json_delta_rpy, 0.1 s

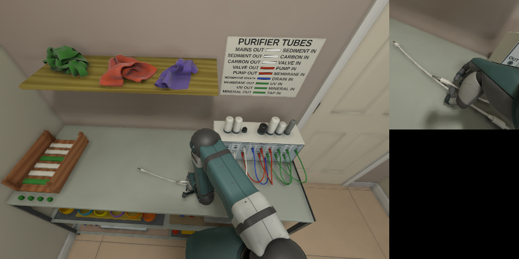R 464 237 825, 11 43 -90, 99 0 13, 10, tips 17 29 106, 17 65 108, 7 44 74. Base. Head 2 48. Camera 19 176 1794, 67 2 -74, 4 -100 0

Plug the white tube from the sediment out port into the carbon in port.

{"arm": {"position": {"x": 6.9, "y": 5.2, "z": -3.2}, "rotation": {"roll": -0.5, "pitch": 4.2, "yaw": -1.6}}}
